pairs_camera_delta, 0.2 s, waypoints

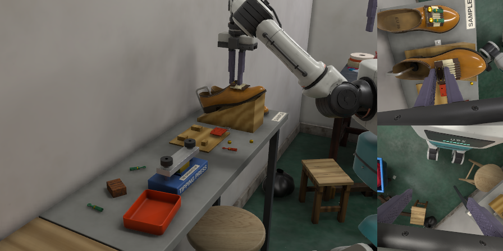R 633 -309 1245, 0 92 39, -99 5 -11, 128. L 168 -159 1412, 0 92 39, 87 19 -45, 19. Base. Camera 570, 0 -92 -39

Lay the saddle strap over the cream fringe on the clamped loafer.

R: position x=+0 y=+0 z=+0 | L: grip=-1 | base forward=+0 left=+0 turn_left=+0.0
